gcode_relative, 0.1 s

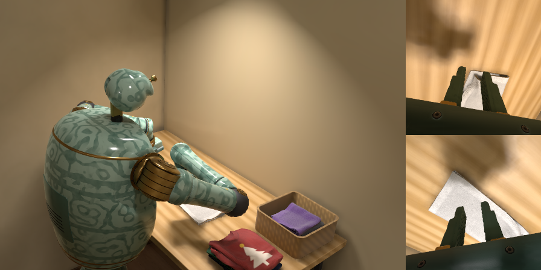R 371 -18 108, 22 -2 -98, -70 69 -17, 24. L 387 245 118, 28 0 -96, 96 -7 28, 24. Base. Camera -548 -1109 1041, 60 68 -42, 76 -64 6

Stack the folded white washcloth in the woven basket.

T1 G91 G1 X1.6 Y4.0 Z2.4 A0.3 B0.8 C-2.9 S24.2
T2 G91 G1 X-0.1 Y6.0 Z4.9 A0.1 B0.5 C0.2 S24.2
